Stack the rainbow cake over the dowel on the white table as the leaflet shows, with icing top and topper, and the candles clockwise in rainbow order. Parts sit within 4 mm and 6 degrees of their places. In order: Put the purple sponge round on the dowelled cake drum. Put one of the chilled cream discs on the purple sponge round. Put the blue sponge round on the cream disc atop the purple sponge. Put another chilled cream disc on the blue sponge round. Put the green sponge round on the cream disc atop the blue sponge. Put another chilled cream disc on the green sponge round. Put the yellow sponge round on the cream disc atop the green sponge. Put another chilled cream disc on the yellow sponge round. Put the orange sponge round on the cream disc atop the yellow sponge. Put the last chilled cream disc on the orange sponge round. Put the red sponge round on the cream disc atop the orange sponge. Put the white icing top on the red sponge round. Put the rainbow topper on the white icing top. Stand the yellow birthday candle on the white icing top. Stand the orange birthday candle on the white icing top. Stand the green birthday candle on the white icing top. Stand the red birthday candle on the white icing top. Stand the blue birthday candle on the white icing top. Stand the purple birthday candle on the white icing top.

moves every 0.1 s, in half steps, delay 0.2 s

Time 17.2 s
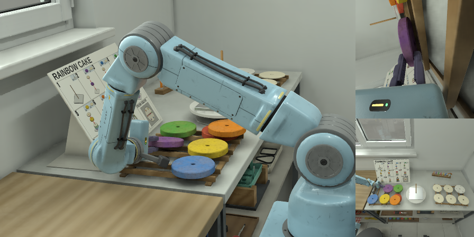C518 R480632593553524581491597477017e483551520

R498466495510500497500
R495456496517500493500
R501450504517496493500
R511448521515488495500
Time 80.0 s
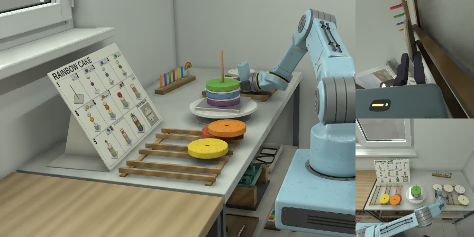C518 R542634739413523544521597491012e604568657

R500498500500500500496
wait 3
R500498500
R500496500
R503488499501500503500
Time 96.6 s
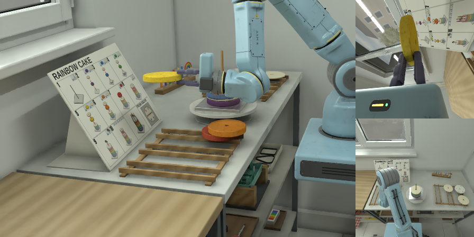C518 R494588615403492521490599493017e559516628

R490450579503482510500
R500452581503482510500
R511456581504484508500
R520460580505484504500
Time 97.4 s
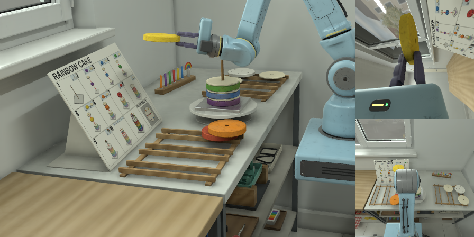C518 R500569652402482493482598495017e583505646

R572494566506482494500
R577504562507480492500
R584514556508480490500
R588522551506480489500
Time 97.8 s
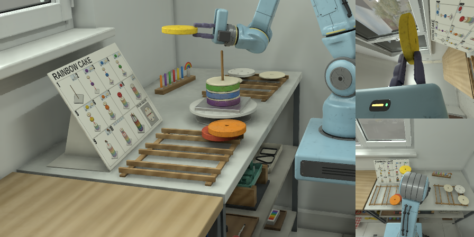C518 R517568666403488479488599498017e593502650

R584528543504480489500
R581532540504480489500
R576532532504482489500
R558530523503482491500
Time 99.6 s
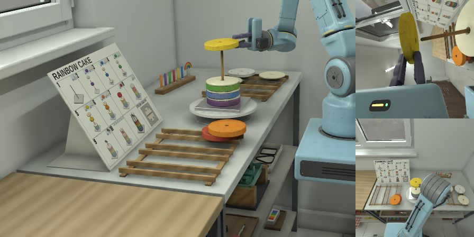C518 R542582678411497454497600500017e596509671

R500566500502500494500
R500570500503500492500
R498562499504500495500
R497550501503500497500
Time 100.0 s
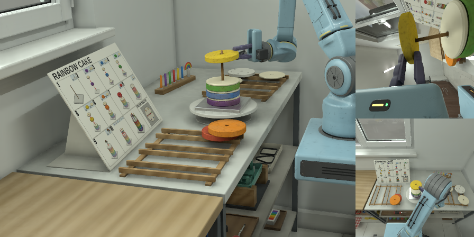C518 R542597678411502454501600501017e590517680

R500536500501500496500
R500522500501500496511
hold
R500502500
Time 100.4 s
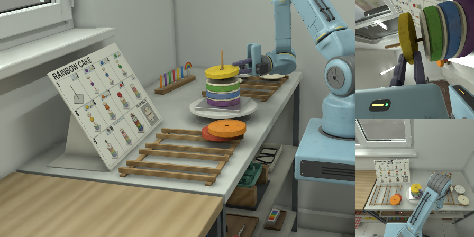C518 R542605678411505454504600503018e585523685

hold
hold
hold
R507502505507500486500
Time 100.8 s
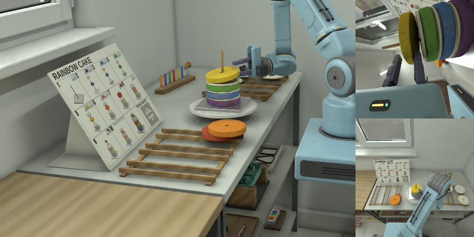C518 R542606678411505454504600503028e585523685

R514504509512500472500
R520502509511500474500
R525500513509500480500
R534490519511500481500
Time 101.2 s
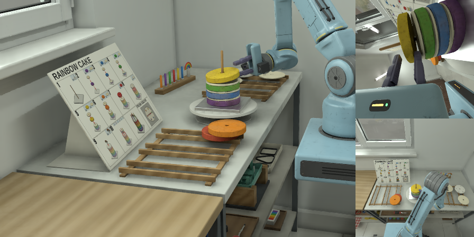C518 R545606680413523455520597510028e586517678

R542482524511500481492
R550488539509506482500
R552498555506512483500
R559508572505516487500
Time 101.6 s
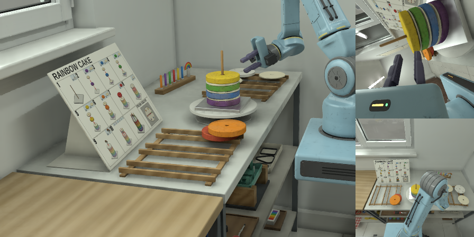C518 R555603687416537460534593516020e591511671

R567516586504520489500
R568524595504524489500
R572528601505528491500
R573532603505530493500e520534556
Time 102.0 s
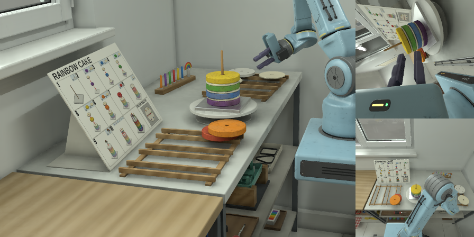C518 R570607706415546475544589512020e596513678

R570532600502530494500e520536556
R571532602502532494500
R572532601503532497500
R573534599503534499500
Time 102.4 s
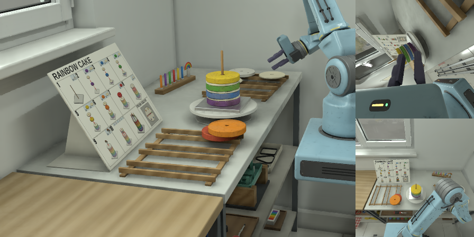C518 R587614728413550496550587503020e602521690

R571534598503534499500
R570536600502534501500
R569538604504534501500
R560536598503532503500e535554545
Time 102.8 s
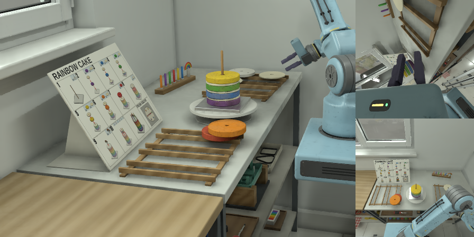C518 R603622750415550519549587491020e611531702

R553536594502530505500
R536534581502528507500
R523530570500526506500
R507522551500520506500
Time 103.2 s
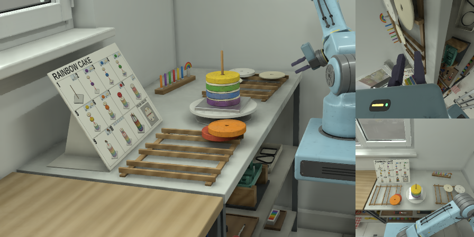C518 R613629767419547535544588483020e619542710

R494516534500516506500
R494508517501510504500
R496502505
hold
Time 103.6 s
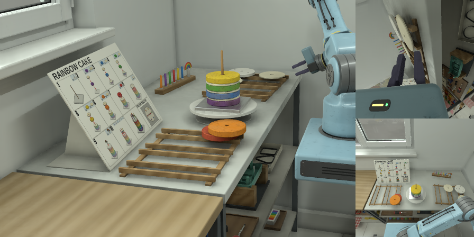C518 R614633775422544544538590478020e620547713

hold
hold
hold
R482504508
R464510517
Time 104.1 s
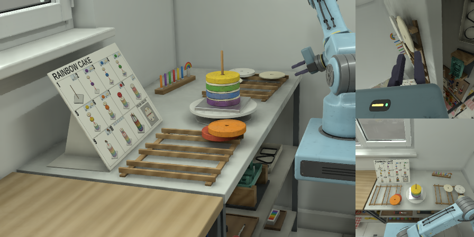C518 R613633776422544545538590478020e620547713

R459514519
R468516518
R472510518
R473504516
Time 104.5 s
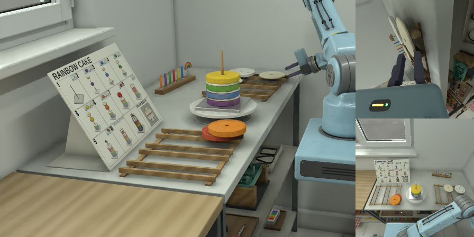C518 R605636780422544544538590478020e616550715

R474500514
R474500514
R476500513
R481502510
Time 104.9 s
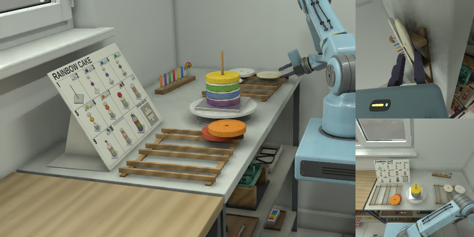C518 R599636783422544544538590478020e613551715

R492508505
R497514501
R492514505
R481510510
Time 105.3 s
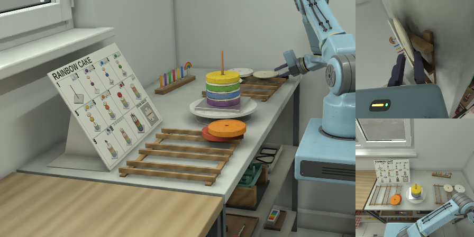C518 R598637784422544544538590478020e611552716

R482504508
R490500505
R497494503505500508500
R499488504513500517500
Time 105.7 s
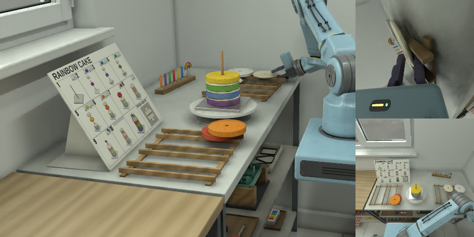C518 R594638786422544544538590478020e610554716

R501486503515500523500e529514508
R498486499515500523500
R498486499515500523500
R499484502513500522500
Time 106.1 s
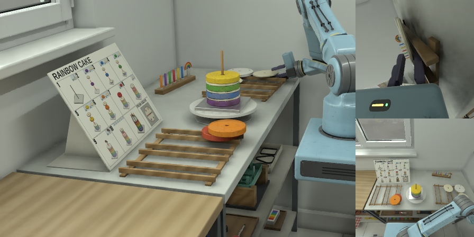C518 R594636786416527548524596488020e615556718

R499490502508500513500
hold
hold
R500500500500500500492
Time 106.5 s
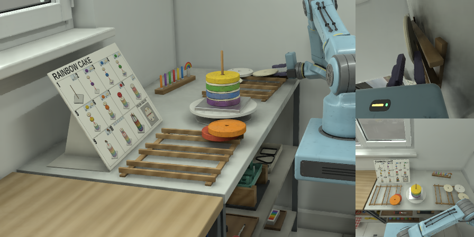C518 R594634786414515549514599494020e620558719

hold
hold
hold
hold
